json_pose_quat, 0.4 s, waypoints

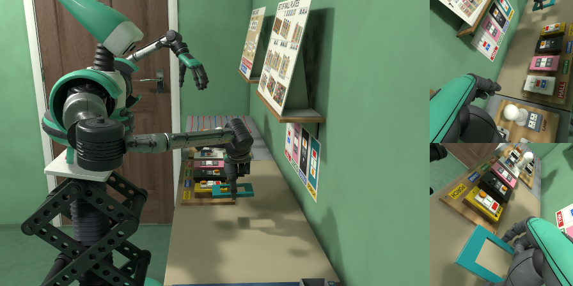R 453 -242 101, 5 4 -100, 0 100 5, 44, tips 15 7 124, 15 88 126, 6 45 64, -10 42 58, -22 42 52. L 320 369 302, 2 0 -100, -71 70 -1, 96, tips 15 12 123, 21 -106 124, 4 -106 125, -13 -107 122, -28 -104 102. Base. Camera 369 -1270 546, 3 96 -29, 100 -3 0
{"right": {"position": [0.453, -0.242, 0.101], "rotation": [0.025, 0.002, 0.999, 0.023], "gripper": 0.044, "thumb": [0.015, 0.007, 0.124], "index": [0.015, 0.088, 0.126], "middle": [0.006, 0.045, 0.064], "ring": [-0.010, 0.042, 0.058], "little": [-0.022, 0.042, 0.052]}, "left": {"position": [0.320, 0.369, 0.302], "rotation": [0.010, -0.385, 0.923, -0.002], "gripper": 0.096, "thumb": [0.015, 0.012, 0.123], "index": [0.021, -0.106, 0.124], "middle": [0.004, -0.106, 0.125], "ring": [-0.013, -0.107, 0.122], "little": [-0.028, -0.104, 0.102]}, "base": [0.000, 0.000, 0.000]}

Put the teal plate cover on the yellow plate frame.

{"right": {"position": [0.407, -0.134, 0.096], "rotation": [0.033, -0.003, 0.998, 0.044], "gripper": 0.030, "thumb": [0.015, 0.015, 0.124], "index": [0.015, 0.080, 0.126], "little": [-0.021, 0.041, 0.053]}}
